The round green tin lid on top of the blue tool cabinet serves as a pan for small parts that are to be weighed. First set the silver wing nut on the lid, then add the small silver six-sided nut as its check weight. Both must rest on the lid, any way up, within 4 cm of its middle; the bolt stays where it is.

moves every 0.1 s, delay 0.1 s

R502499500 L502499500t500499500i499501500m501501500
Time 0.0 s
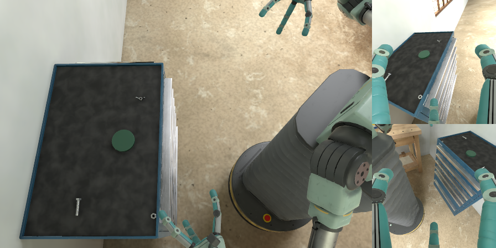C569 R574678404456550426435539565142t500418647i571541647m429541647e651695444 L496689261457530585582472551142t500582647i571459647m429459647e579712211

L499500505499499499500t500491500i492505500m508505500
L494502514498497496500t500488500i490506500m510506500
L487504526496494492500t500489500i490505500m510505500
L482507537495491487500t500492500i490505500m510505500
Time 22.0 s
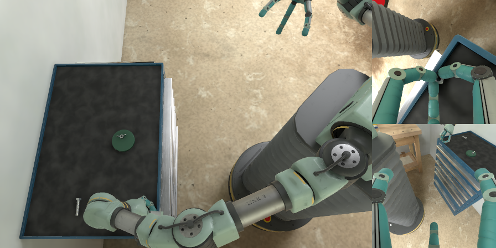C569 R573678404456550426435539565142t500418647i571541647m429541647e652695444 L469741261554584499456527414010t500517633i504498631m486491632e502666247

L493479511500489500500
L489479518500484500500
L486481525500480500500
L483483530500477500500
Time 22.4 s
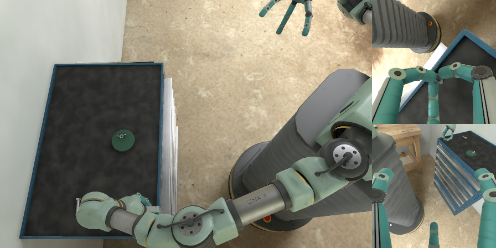C569 R573678404456550426435539565142t500418647i571541647m429541647e652695444 L466734266554584508471527408010t500517633i504498631m486491632e501664249

L483485532500476500500m501503499
L483487534500476500500
L484489534500476500500
L484491535501476501500
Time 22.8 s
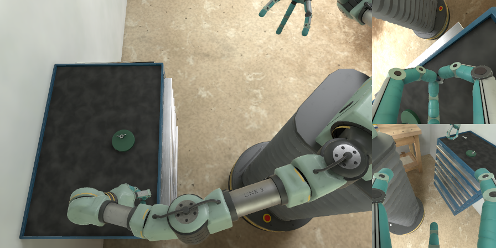C569 R573678404456550426435539565142t500418647i571541647m429541647e652695444 L460731276551584520494527404010t500517633i504498631m486491632e499665254

L484493535500476501500
L484494535500476500500
L484495536500476500500
L484496536500476500500
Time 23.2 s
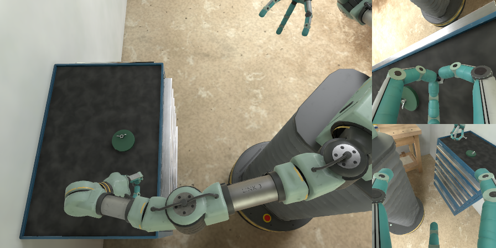C569 R573678404456550426435539565142t500418647i571541647m429541647e652695444 L452729290542584535523527407010t500517633i504498631m486491632e497666261

L484497536500476501500
L484498536500476501500
L485498536501475501500
L485499537501475500500
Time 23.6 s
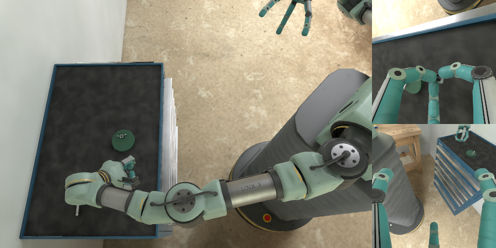C569 R573678404456550426435539565142t500418647i571541647m429541647e652695444 L446729302531584544548527416010t500517633i504498631m486491632e497667262

L485501536501475500500
L484503536500476500500
L485505536500476500500
L486507535500476500500
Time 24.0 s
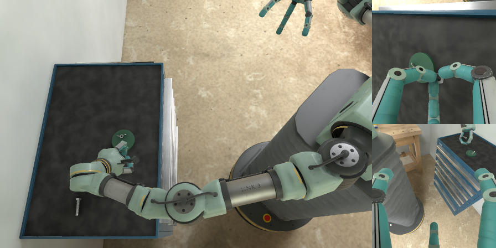C569 R573678404456550426435539565142t500418647i571541647m429541647e652695444 L441730313519584551567527430010t500517633i504498631m486491632e497669263

L488509531500479501500
L490512527500483501500
L492514520501489501500
L496515514501494500500
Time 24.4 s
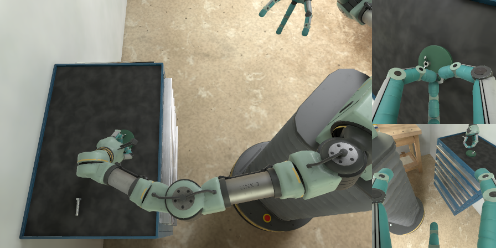C569 R574678404456550426435539565142t500418647i571541647m429541647e652695444 L435734324506584554581527448010t500517633i504498631m486491632e497672266

L498514507
L500511503
L502508500
L503503500
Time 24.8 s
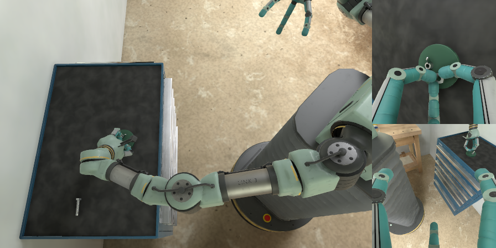C569 R573678404456550426435539565142t500418647i571541647m429541647e652695444 L434739326505584554583527450010t500517633i504498631m486491632e497675270

L503500499500499501500
hold
L502498500
hold
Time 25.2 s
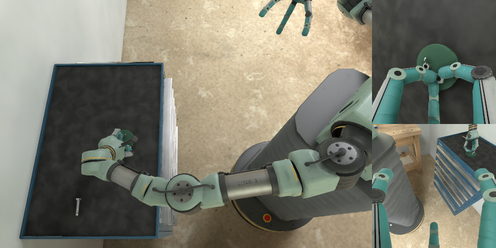C569 R574678404456550426435539565142t500418647i571541647m429541647e652695444 L434739326504584554583527451010t500517633i504498631m485491632e497675269

Lm501503499
Lt500499500m500501500
Lt500501500i501500500m499500500
Lt500502500i502499500m498499500
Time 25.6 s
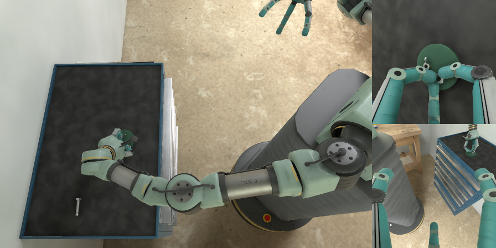C569 R573678404456550426435539565142t500418647i571541647m429541647e652695444 L434740326504584554583527451010t500517633i504498631m485491633e497675269

Lt500504500i503498500m497498500
Lt500505500i504497500m496497500
Lt500504500i512493501m496498500
Lt500501500i512493501m499500500
Li509495501
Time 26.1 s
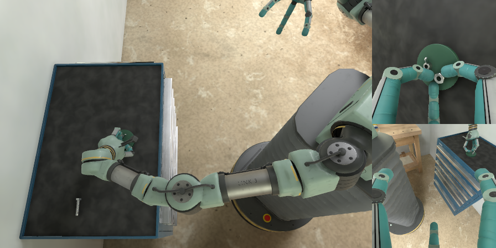C569 R573678404456550426435539565142t500418647i571541647m429541647e652695444 L434740326504584554583527451021t500522633i510495631m481489633e497675269

hold
L503497499i502499501
L503490497
L504481495
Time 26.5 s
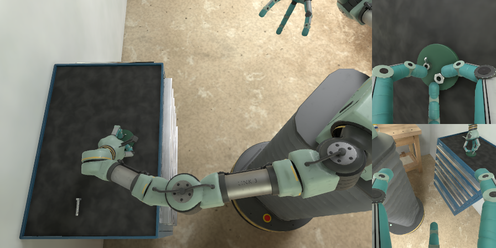C569 R573678404456550426435539565142t500418647i571541647m429541647e652695444 L434739326504584554583527451027t500522633i518489632m481489633e497675269

L507470491504501504500
L511461487509502508500
L517456482513503512500
L522453479515503516500
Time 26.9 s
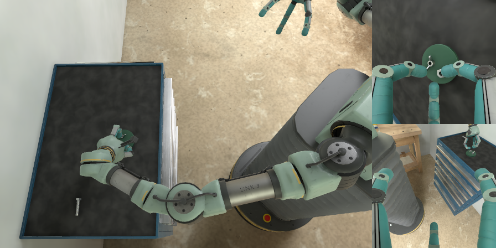C569 R573678404456550425435539565142t500418647i571541647m429541647e652695444 L436730323501581559581534452027t500522633i519489633m481489633e500671255

L527455477515503518500
L529458477515502520500
L529466478512501518500
L526473481510500516500
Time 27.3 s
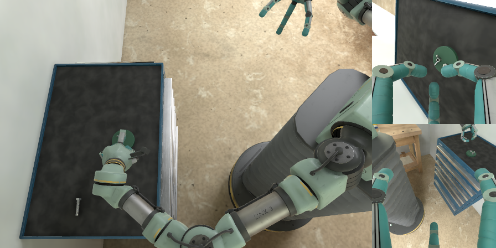C569 R574678404456550426435539565142t500418647i571541647m429541647e652695444 L443716316487569571570558457027t500522633i519489633m481489633e510664232

L519483487506500510500
hold
hold
hold
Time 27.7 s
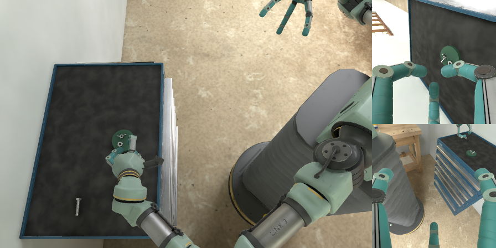C569 R574678404456550426435539565142t500418647i571541647m429541647e652695444 L448710312479562576562568462027t500522633i519489633m481489633e516659225

hold
hold
hold
hold
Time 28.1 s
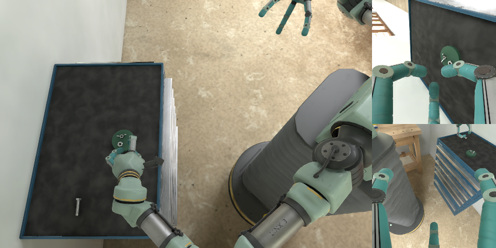C569 R573678404456550426435539565142t500418647i571541647m429541647e651695444 L448711312479562576563568462027t500522633i519489633m481489633e516659225

hold
hold
hold
hold
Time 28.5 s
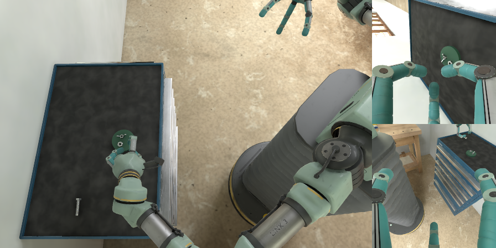C569 R574678404456550426435539565142t500418647i571541647m429541647e652695444 L448711312479562576563568462027t500522633i519489633m481489633e516659225

hold
hold
hold
hold
